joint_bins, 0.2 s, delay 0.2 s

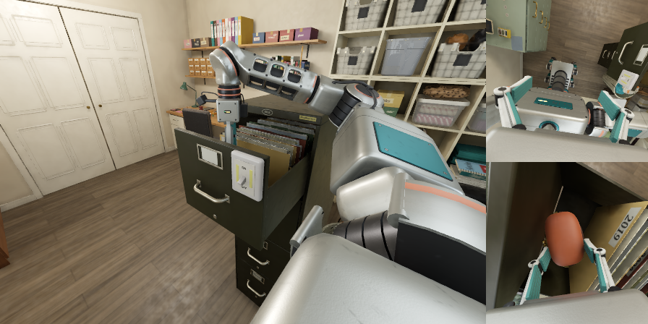R joints 132 68 -111 99 -124 134 -55, 475 -485 207, 1 -2 -100, 57 -82 2, 76. L joints 155 -5 -100 49 -102 164 171, 342 -26 513, 0 0 -100, 0 -100 0, 144. Torso joints 375. Camera 98 -72 470, 55 -69 -46, -78 -62 0

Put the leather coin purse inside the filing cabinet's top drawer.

109 134 129 135 130 104 143 117 128 128 128 128 128 128 128 255 128
